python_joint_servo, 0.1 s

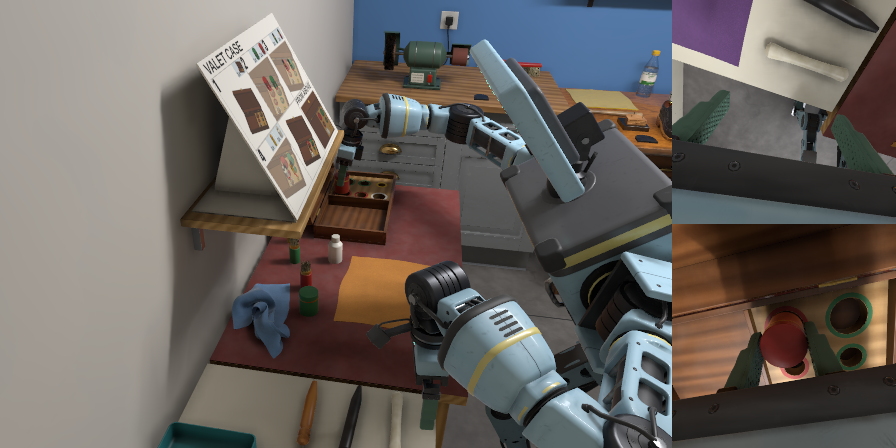R joints 134 65 -97 71 -89 84 -168, 590 -539 80, 16 -2 -99, -10 -100 1, 43. L joints 136 69 -86 123 103 -101 56, 417 322 130, -1 1 -100, 0 -100 -1, 110. Torso joints 307. Base. Camera 536 939 818, 4 -85 -52, -100 -6 2
right.servo_j([2.333, 1.128, -1.700, 1.245, -1.550, 1.464, -2.930])
right.gripper.move(0.043)
left.servo_j([2.382, 1.202, -1.507, 2.149, 1.793, -1.765, 0.970])
left.gripper.move(0.110)
torso.move(0.307)
base.move(0.000, 0.000, 0.000)

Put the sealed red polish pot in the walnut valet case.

right.servo_j([2.319, 1.130, -1.701, 1.246, -1.552, 1.449, -2.931])
right.gripper.move(0.033)
